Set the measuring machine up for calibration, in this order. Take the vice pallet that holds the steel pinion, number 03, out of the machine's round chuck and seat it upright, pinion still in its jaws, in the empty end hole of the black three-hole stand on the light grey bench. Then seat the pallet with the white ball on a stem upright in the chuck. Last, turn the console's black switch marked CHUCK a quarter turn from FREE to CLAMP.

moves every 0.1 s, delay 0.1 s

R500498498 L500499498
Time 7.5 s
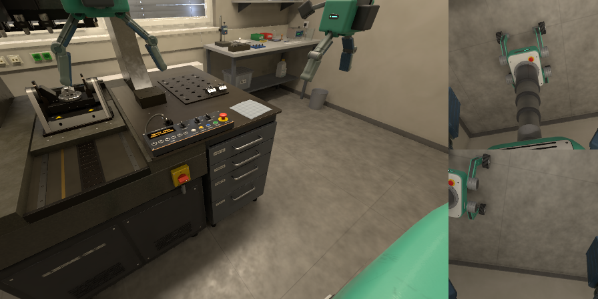C538 R557534360500600500584500554116e548453279 L459525329500600500584500554116e439473245 E467538

E508499
E529496
L499498498 E559493
E592489
E621485
E643482
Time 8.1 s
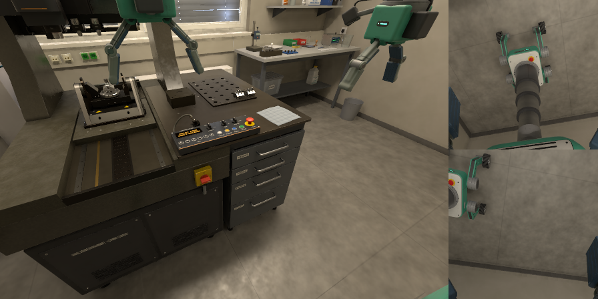C536 R589534341500600500595500531116e559454265 L486525336500600500595500531116e445474260 E482536

E655481
E657481
E647482
E628484
E601488
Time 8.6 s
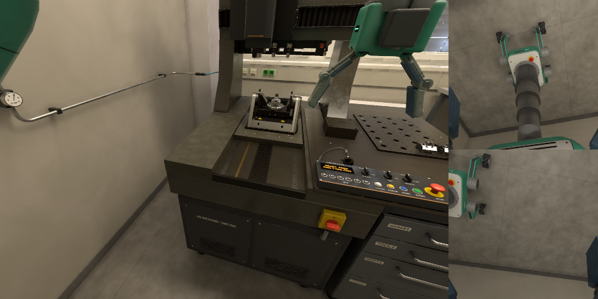C531 R642537243500600500588500453116e567456212 L567527314500600500588500453116e485476290 E528530

E566492
hold
hold
hold
hold
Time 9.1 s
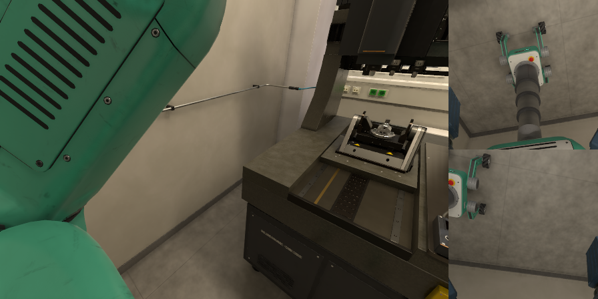C528 R641537201500600500571500430116e559457193 L589528291500600500571500430116e503477292 E545528

hold
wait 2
Le503504505
Le504507513
Le504509518
Le505510518
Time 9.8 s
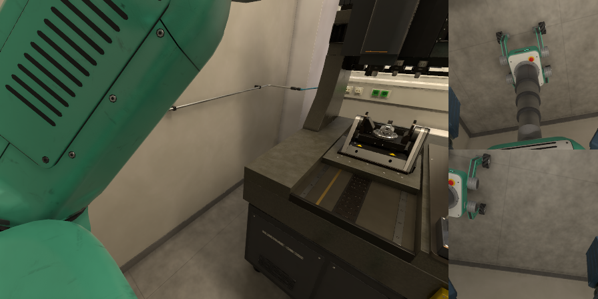C528 R641537201500600500571500430116e559457193 L589528291500600500571500430116e504479297 E545528

Le505510515
hold
hold
hold
B501500499
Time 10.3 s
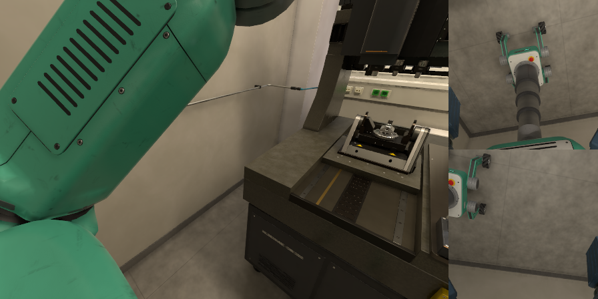C528 R641537201500600500571500430116e559457193 L589528291500600500571500430116e504480300 E545528

B505501493
B513502483
B521503472
B529504461
B536504451
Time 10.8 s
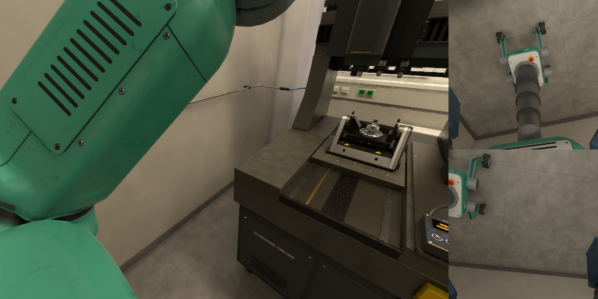C528 R641537201500600500571500430116e560457193 L589528291500600500571500430116e505480301 E545528

B543504442
R499499500 B549505435
B554505429
B557505424
B560505420
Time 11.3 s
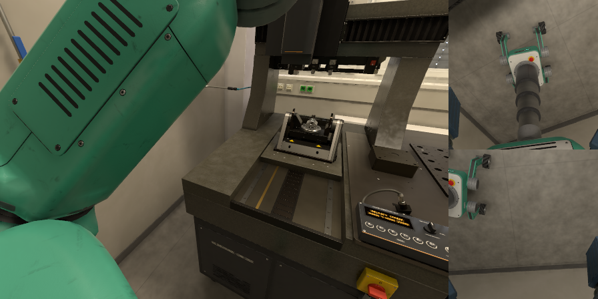C529 R641537201500600500571500429116e560457192 L589528291500600500571500430116e505481300 E545528

B561505419
B561505418
B560505419
B558505423
B554505427
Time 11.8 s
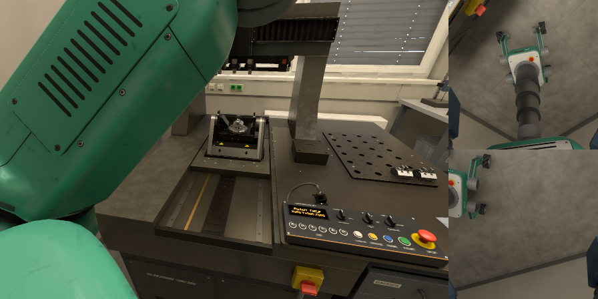C529 R641537201500600500571500430116e560457192 L589528290500600500571500430116e505480299 E545528

B550505433
B545505440
B538504448
B531504458
B524503468
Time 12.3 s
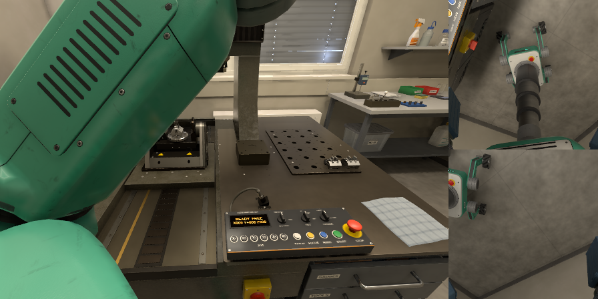C529 R641538201499600500571500430116e559457192 L589528290500600500571500430116e504480299 E545528

B516502479
B507501490
hold
hold
hold
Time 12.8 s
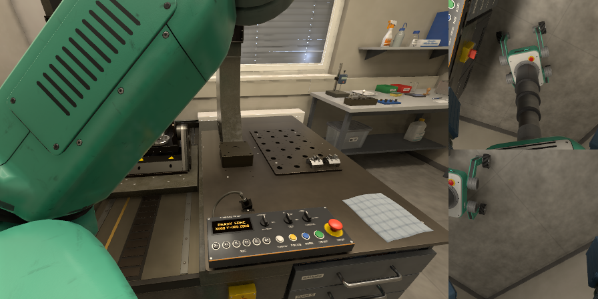C528 R640537201500600500571500430116e559457193 L589528290500600500571500430116e504480300 E545528

hold
hold
hold
hold
L487502509501498499460
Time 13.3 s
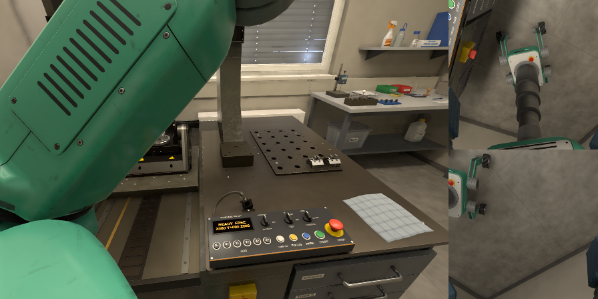C528 R641537201500600500571500430116e559457193 L589528291500600500571500430116e504480300 E545528

L476506519502497499460
L465509529503495499460
L459510534503494499460e464485524
L456511536503494499478e461487525
L455512537503494499500e462489522
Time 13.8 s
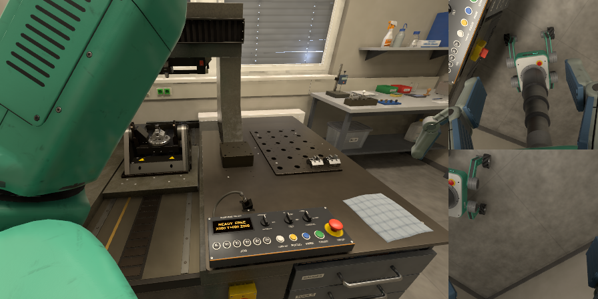C528 R640538201500600500571500430116e559457193 L572534305502600505577502436076e486472311 E545528

L456512536504494499500e462491518
L457512536504494499500e463493516
L457512536504494499500e464496515
L457512536504494499500e464497514
L456512536504493499500e465499513
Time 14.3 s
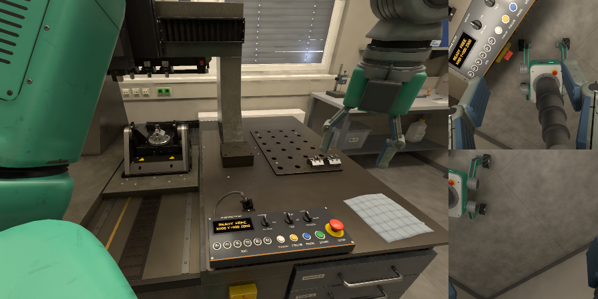C528 R641537201499600500571500430116e560457192 L550541324504599512584504445070e465468320 E545528

L456512536504493499500e465500512
L456512536504494499500e465502511
L457512536504494499500e466504510
L457512536504494500500e466505510
L457512536504494500500e467506509
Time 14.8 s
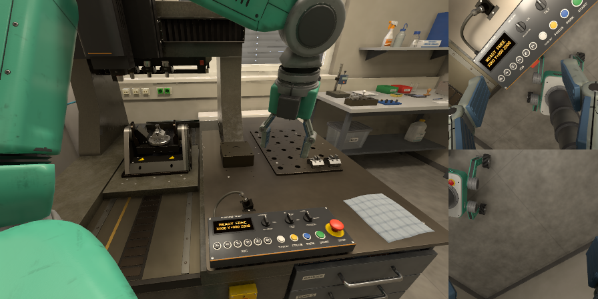C529 R641537201500600500571500430116e560457192 L528548344504598519589505456070e445469325 E545528

L457512536504493499500e467507508
L456512536504493499500e467509507
L456512536504494499500e468510506
L457512535504494499500e469511506
L458512536504493499500e470513505
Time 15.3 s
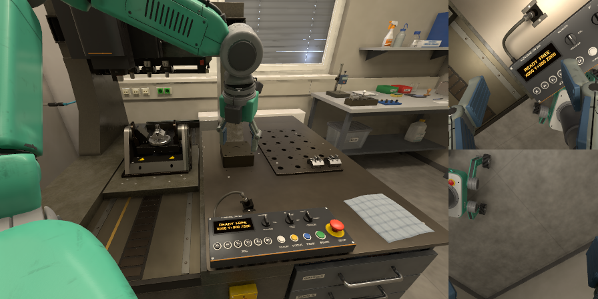C529 R641537201500600500571500430116e561457192 L505556363504597525594505466070e426475329 E545528

L457512536504493500500e465524513
L457511536505493500500e453547528
L457511536505494499500e447569535
L457512537505493499500e450581532
L457512537504493499500e458584524
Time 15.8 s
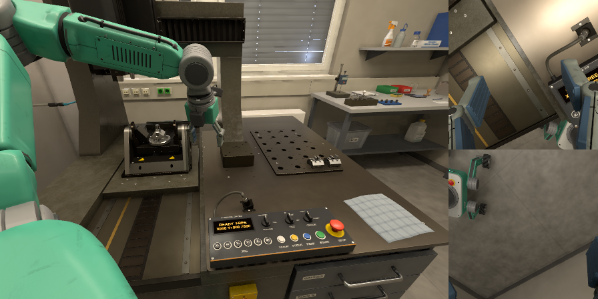C529 R641537201500600500571500430116e561457192 L483563382503595532597505478070e400502341 E545528

L457511537504493500500e467581515
L457511536505493500500e475575507
L457512535505493500500e483569502
L457511535505493500500
L456512535504493500500e489548494
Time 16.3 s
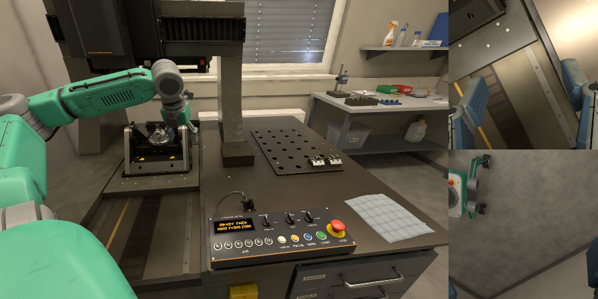C529 R641537201500600500571500430116e562457192 L461571401501592538599503489070e387543344 E545528

L456511536505493500500e490531491
L455511536505492500500e489519489
L456510535505493500500e492513491
L456510536504493500500e493509492
L456511536504493499500
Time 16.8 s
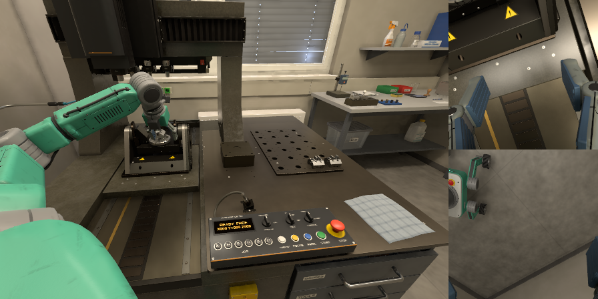C529 R641537201500600500571500430116e562457192 L439578420498590544600502501070e382555339 E545528

L457511535504493499500
L460509533505494499500
L467507527504495500500
L475505519503496500500
L486500510
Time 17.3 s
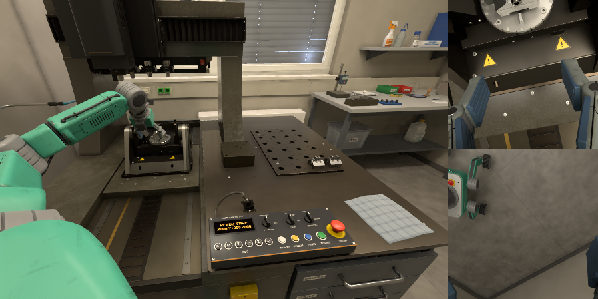C529 R642537201500600500571500430116e562457192 L420584436495587549599500511070e382557338 E545528

hold
hold
hold
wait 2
L500497498
L500496497
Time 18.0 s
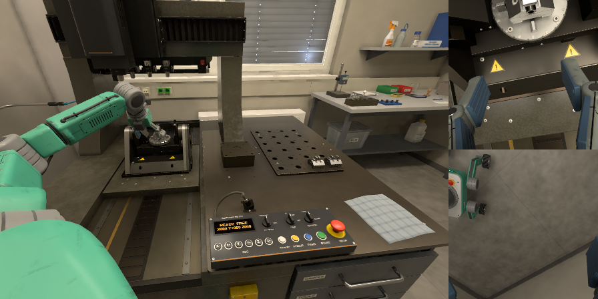C529 R642537201500600500571500430116e562457192 L419584437495587550599500511070e382557338 E545528

hold
hold
hold
L502501510
L505504522
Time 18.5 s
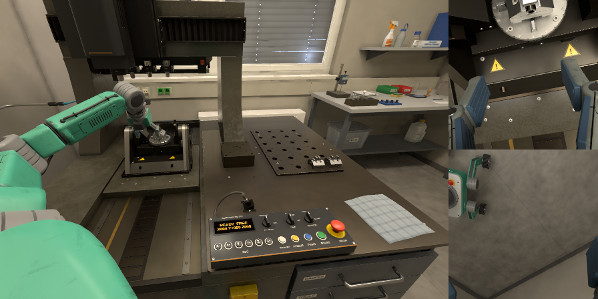C529 R642537201500600500571500430116e562457192 L419585438495587549599500511070e382555339 E545528

L507505531
L506506533
L504506528
L502506522
L500508517
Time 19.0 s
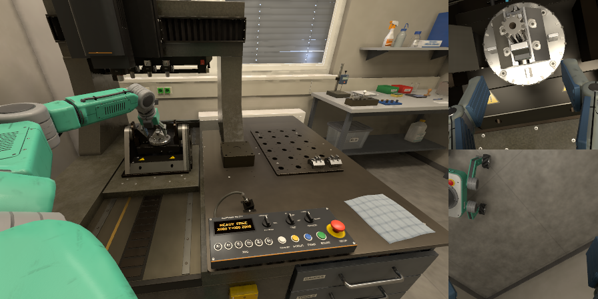C529 R642537201500600500571500430116e562457192 L422589454494587549599500512070e393538348 E545528

L499509515
L498509513
L499507511
L499503506
hold
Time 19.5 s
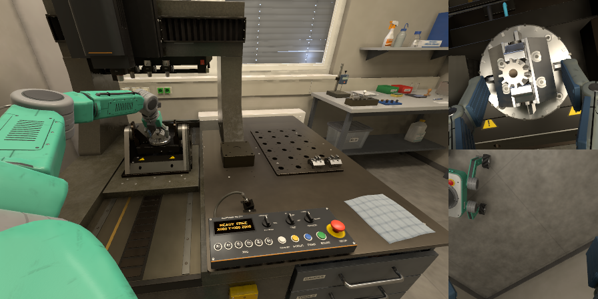C529 R642537200500600500571500430116e562457191 L421594461494587549599500511070e401534353 E545528

hold
hold
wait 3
L500498497
hold
hold
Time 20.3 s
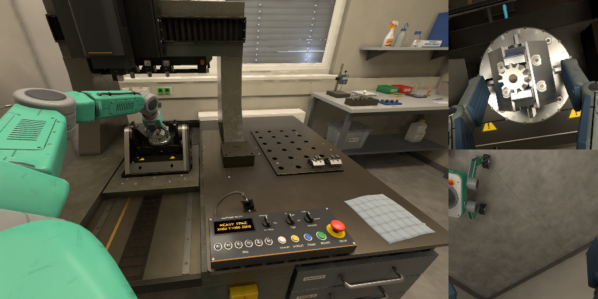C529 R642537200500600500571500430116e562457191 L421594461495587550599500511070e401534353 E545528

hold
L499497497500500500460
L499497497500500500460
L500497498500500500460
hold
hold
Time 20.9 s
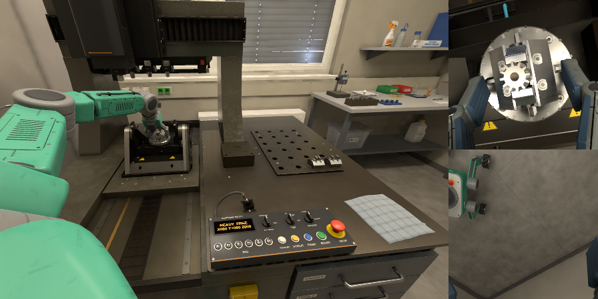C529 R642537200500600500571500430116e562457191 L421594461495587549599500511061e401534353 E545528

L500498497500500500460
L500498497500500500490
L500498497500500500490
L500493497500500500490
L500485497
L500474498501500500500
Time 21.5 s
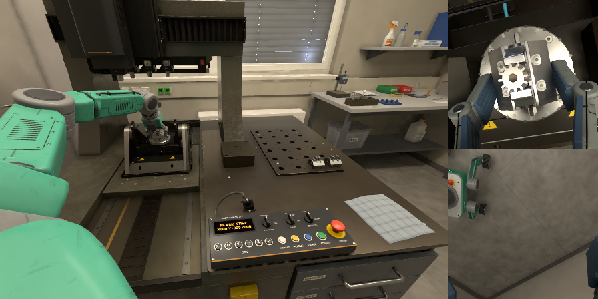C529 R642537200500600500571500430116e562457191 L421593461495587549599500511054e401534352 E545528

L501466498
L501462496
L501462496
L501466493
L502471488
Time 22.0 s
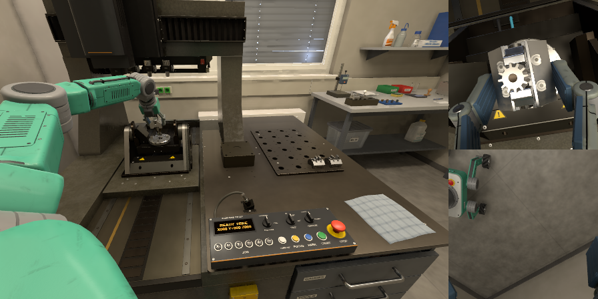C529 R642537200500600500571500430116e562457191 L421577460495587549599500511054e400530351 E545528

L505478477
L508484464
L512489454
L513491449
L513491449e482539487
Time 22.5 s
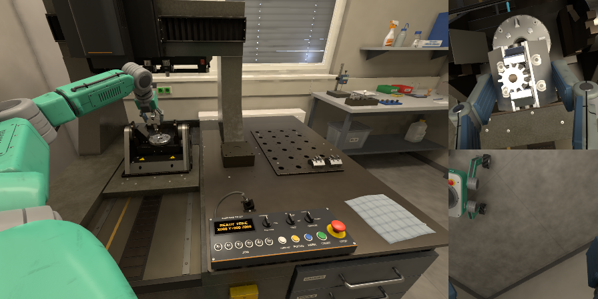C529 R642537200500600500571500430116e562457191 L426570442494586550599500511054e387544343 E545528

L512491451e486528487
L510492457
L508494466
L505494478
L502497489
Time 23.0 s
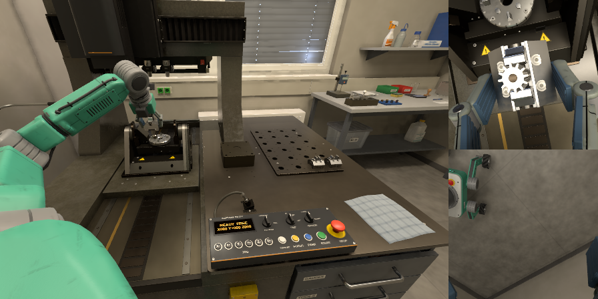C529 R642537200500600500571500430116e562457191 L430568424494586550599500512054e382555338 E545528

L501497496
hold
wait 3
L501496498
hold
hold
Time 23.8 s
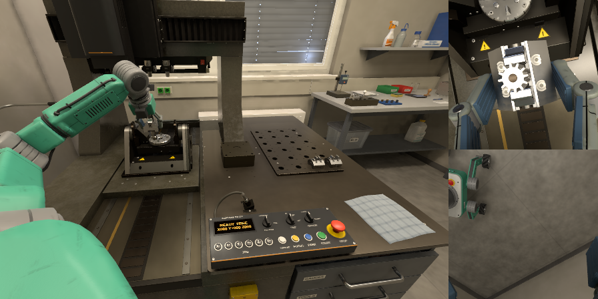C529 R642537200500600500571500430116e562457191 L430568423495587549599500511054e382555338 E545528

hold
B501499500
B503497500
B506494500
L502495497 B510490500
B514486500
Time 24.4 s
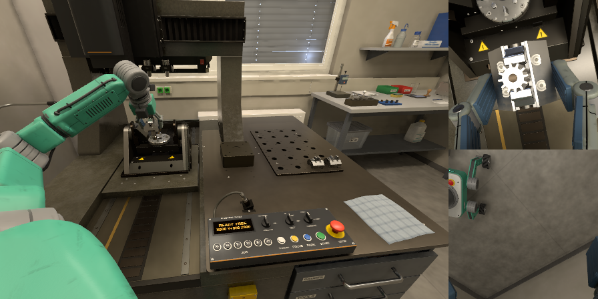C529 R642537200500600500571500430116e564457191 L431568423495587549599499511054e384555338 E545528

B518482500
B521479500
B524476500
B528474500
B531471500
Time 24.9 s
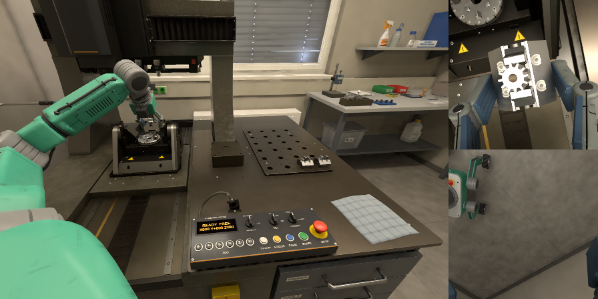C529 R642537200500600500571500430116e566457191 L431568423495587550599500511054e385555338 E545528

B533467500
B536464500
B539462500
B542460500
B544457500
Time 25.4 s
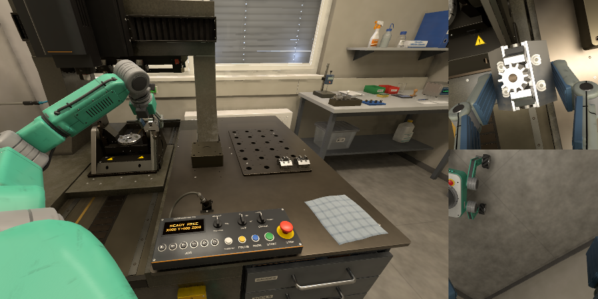C529 R642537200500600500571500430116e567457191 L431568423495587549599500511054e386555338 E545528

B546455500
B548453500
B550451500
B551450500
B552449500
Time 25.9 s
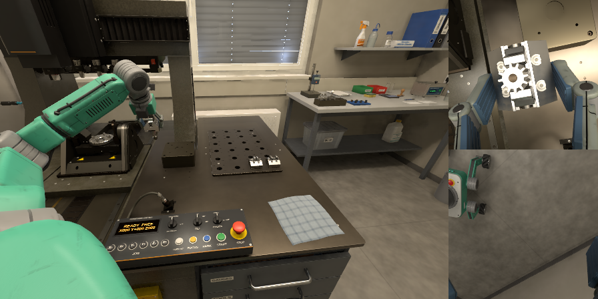C529 R642537200500600500571500430116e567457191 L431568423495587549599500511054e387555338 E545528

B553448500
B554447500
B555447500
B556446500
B555446500
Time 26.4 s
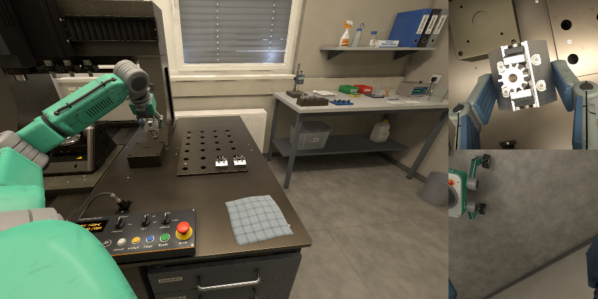C529 R642537200500600500571500430116e567457191 L431568423495587549599500511054e387555338 E545528

B555446499
B554446499
B554447500
B553448500
B552449500
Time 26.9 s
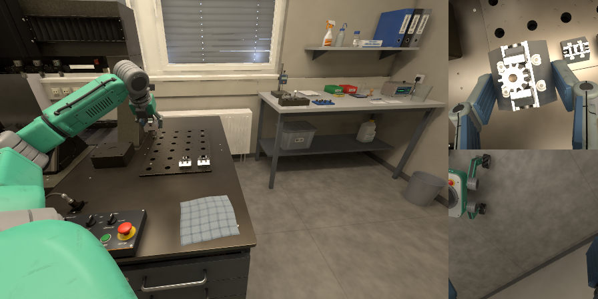C529 R642537200500600500571500430116e566457191 L431568423495587549599500511054e386555338 E545528

B551450500
B550452500
B548454500
B545456500
B543458500
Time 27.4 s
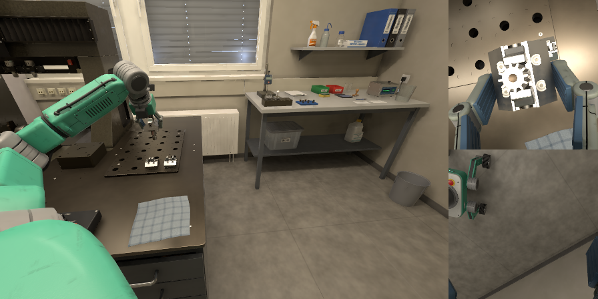C529 R641538200500600500571500430116e565457191 L430568423494587549599500511054e385555338 E545528

B541460500
B538462500
B535465500
B533468500
B530471500
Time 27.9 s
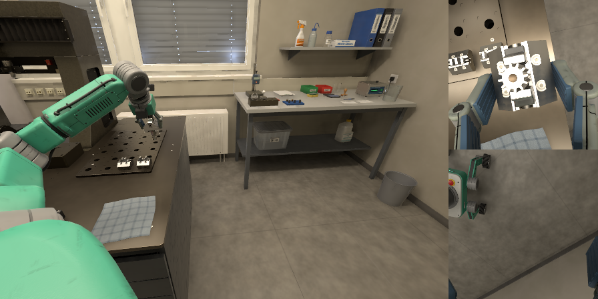C529 R641538201500600500571500430116e564457192 L430568423494587549599500511054e384555338 E545528

B527474500
B523477500
B520481500
B517484500
B513487500
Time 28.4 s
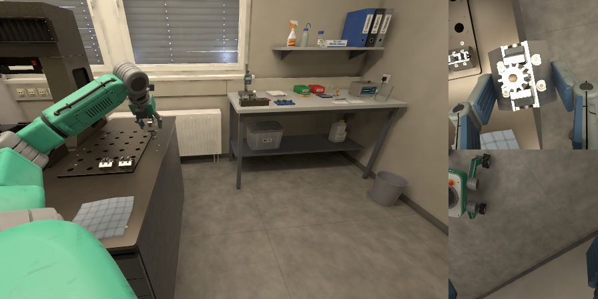C529 R641538201500600500571500430116e562457192 L430568424494587549599500511054e382555339 E545528

B509490500
B506494500
hold
B503500500
B506502500
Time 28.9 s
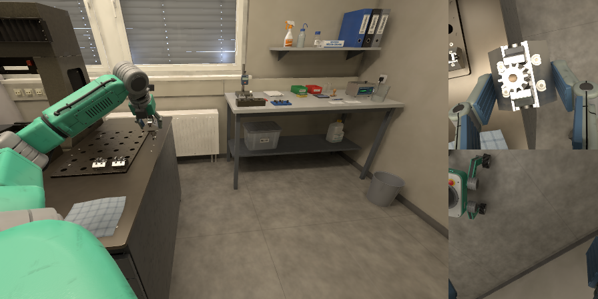C529 R641538201500600500571500430116e561457192 L430568424494587549599500511054e381555339 E545528

B512503500
B517504500
B522505500
B526506500
B531507500
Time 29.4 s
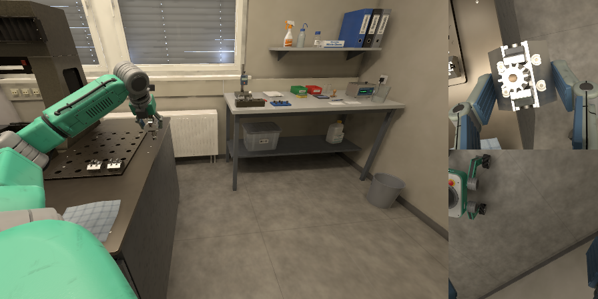C529 R642537201500600500571500430116e563457193 L430568423495587549599500511054e383555340 E545528

B536508500
B541509500
B545510500
B548511501
B552512501
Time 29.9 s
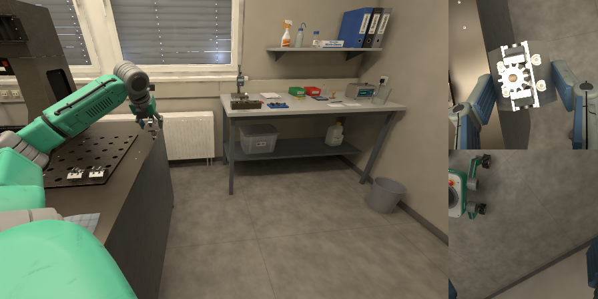C529 R642537201500600500571500430116e563457194 L430568423495587549599500511054e383555341 E545528

B556513500
B559513500
B562514500
B565514500
B567515500
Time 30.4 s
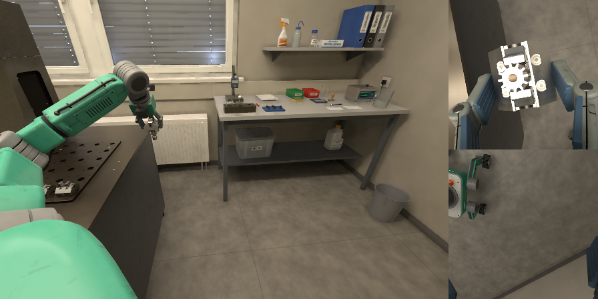C529 R642537201500600500571500430116e564457195 L430568423495587549599500511054e384555342 E545528

B569515501
B571516501
B573516500
B574517500
B575517500
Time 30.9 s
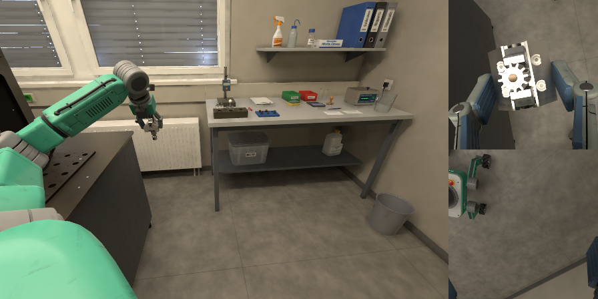C529 R642537201500600500571500430116e564457195 L430568423495587549599500511054e384555342 E545528

B575517500
B575517500
B575517501
B575516501
B573516500
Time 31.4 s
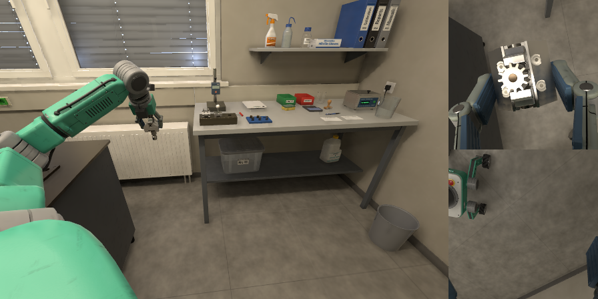C529 R642537200500600500571500430116e564457195 L430568423495587549599500511054e384555341 E545528

B572516500
B571516500
B570516500
B567515501
B564514501
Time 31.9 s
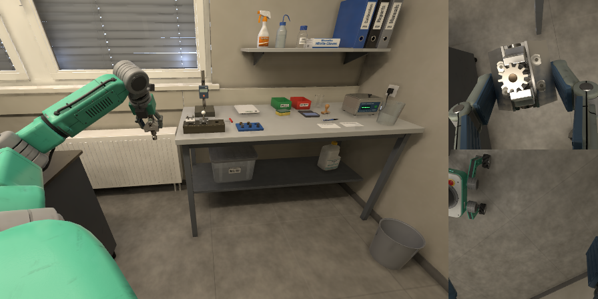C529 R642537200500600500571500430116e564457194 L430568423495587549599500511054e384555341 E545528

B561514500
B558513500
B555512500
B552511500
B548511500
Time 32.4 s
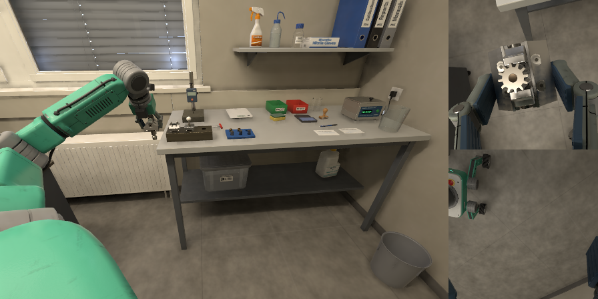C529 R642537200500600500571500430116e564457193 L430568423495587549599500511054e384555340 E545528

B544510500
B540509500
B535508500
B531507501
B526506501
